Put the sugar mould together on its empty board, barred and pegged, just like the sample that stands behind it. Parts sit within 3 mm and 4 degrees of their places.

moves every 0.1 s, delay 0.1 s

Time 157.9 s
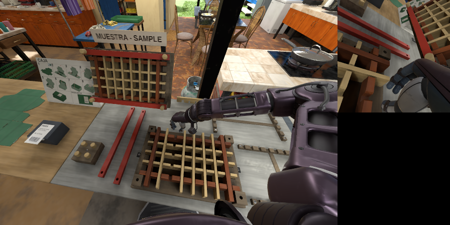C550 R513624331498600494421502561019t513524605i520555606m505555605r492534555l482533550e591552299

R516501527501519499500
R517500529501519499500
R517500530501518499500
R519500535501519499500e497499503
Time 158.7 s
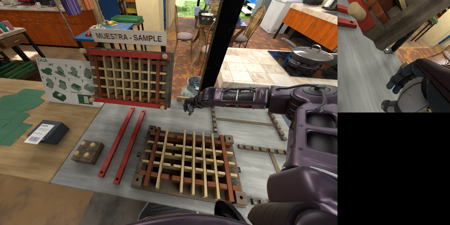C550 R529624360498600497465502594019t513524605i520555606m505555605r492534555l482532550e587554302

R517500546501519498500
R516499545501519499500
R516499545502519499500
R516500543502519499500
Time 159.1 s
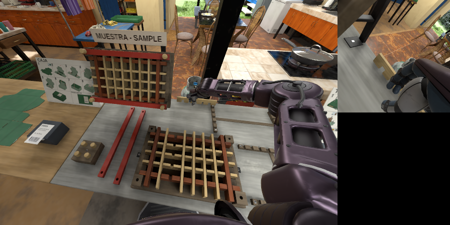C550 R536625377499600498488502599019t513524605i520555606m505555605r492534555l482532550e580555306

R514503541502518499500
R510509533501513499500
R506515524501508499500
R504520516
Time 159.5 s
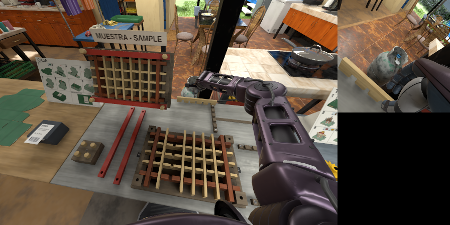C550 R542627394499600499512501599019t513524605i520555606m505555605r492534555l482532550e567561312

R502522511
R500515505
hold
hold
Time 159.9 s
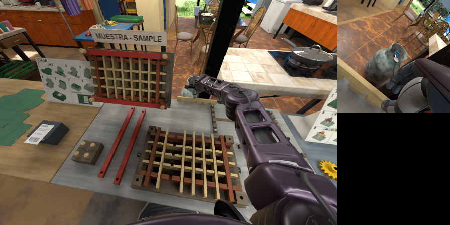C550 R544635399499600500515501599019t513524605i520555606m505555605r492534555l482532550e557569314

hold
hold
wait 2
R498498499
hold
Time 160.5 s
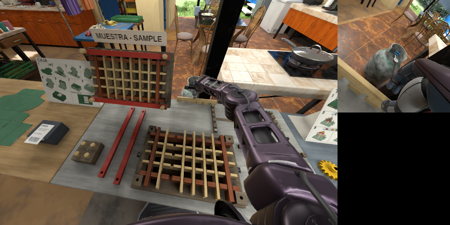C550 R544635399500600500515500599019t513524605i520555606m505555605r492534555l482532550e557569314

hold
hold
R500508498500500499500
R500515498
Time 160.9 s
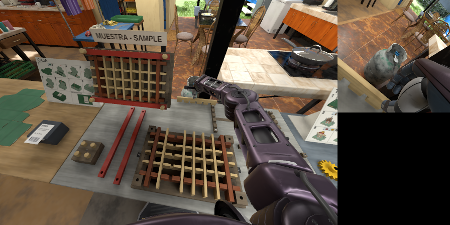C550 R544634399500600500515500599019t513524605i520555606m505555605r492534555l482532550e557569314

R499516499
R499510499
R500505499
hold
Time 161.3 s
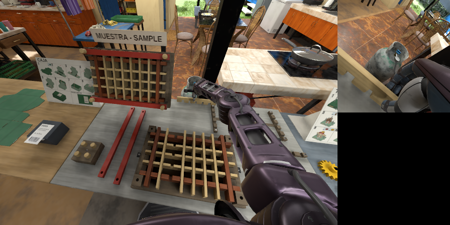C550 R544641399500600500515500599019t513524605i520555606m505555605r492534555l482532550e553573314

hold
hold
Rt500505500i500494500m501496500
hold
Rt500505500i500494500m500496500
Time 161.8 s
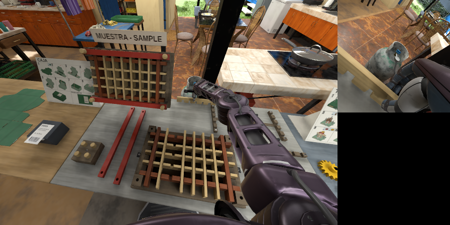C550 R544641399500600500515500599015t513526605i520552606m505554605r492534555l482532550e553574314

R499499498t500505500i500494500m500495500
Rt500505500i500494500
Rt500500499i500499499m500495500
Rt500502499i500498499m500499500
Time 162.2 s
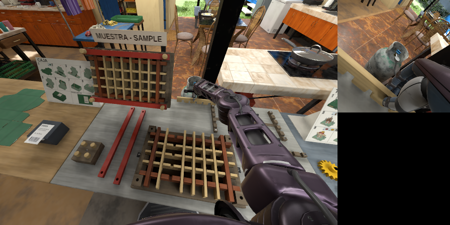C550 R544641399500600500515500599007t513528605i520548607m506549605r492534555l482532550e553573314

Rt501508498i499494498m500499499
Rt501514496i499492498m500497498r500500498l501500498
Rt501514496m499496498
R498493499500500499500i498492497r500500497
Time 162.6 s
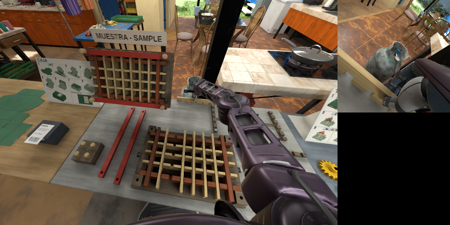C550 R544641399500600500515500599006t512529605i521547606m506548605r492534554l482532549e553573314

R498483498500500497500i498492497l501500498e508483503
R499474491499500496500m500495498r500500498
R501470480499500497500t503512496r500500498l500500498
R502471471
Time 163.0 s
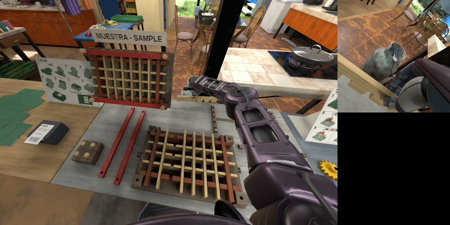C550 R544632396505600499515500599006t512529605i521546606m505549605r492534552l483532547e562563314

R502473466r499500498l500500498
R501475464500500500500
R500476464r500500498l500501498
R500478466
